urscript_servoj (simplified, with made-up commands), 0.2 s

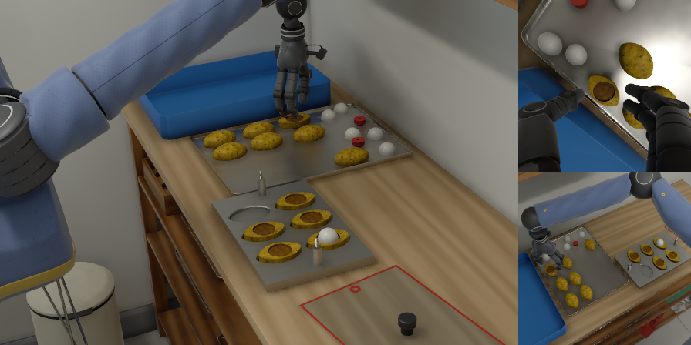R joints 113 -1 -118 73 -70 29 -53, 862 144 64, 0 0 -100, -81 -58 0, 68, tips 0 -46 177, 15 44 178, -15 45 178. Torso joints 535. Base. Camera -161 -1623 958, 40 79 -47, 87 -48 -6
servoj([1.9669, -0.0129, -2.0515, 1.2671, -1.2191, 0.5126, -0.9173])
rq_move(141)
set_thumb([0.000, -0.046, 0.177])
set_index([0.015, 0.044, 0.178])
set_middle([-0.015, 0.045, 0.178])
set_torso([0.535])
set_base([0.000, 0.000, 0.0000])

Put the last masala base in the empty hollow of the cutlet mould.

servoj([1.9465, -0.0133, -2.0552, 1.2703, -1.2069, 0.4920, -0.9098])
rq_move(135)
set_thumb([0.000, -0.048, 0.177])
set_index([0.015, 0.046, 0.178])
set_middle([-0.015, 0.047, 0.178])
set_base([0.000, 0.000, -0.0004])
